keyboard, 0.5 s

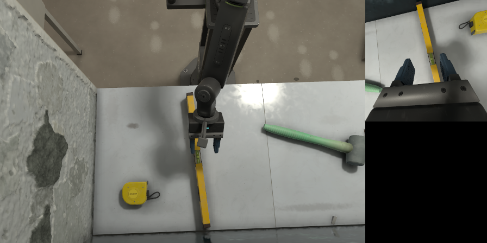R 72 806 93, 1 72 -69, -100 -2 -3, 58. Camera 943, 1 98 20, 100 -1 0

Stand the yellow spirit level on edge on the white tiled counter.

> a4 f23 s8 i1 q4 l1
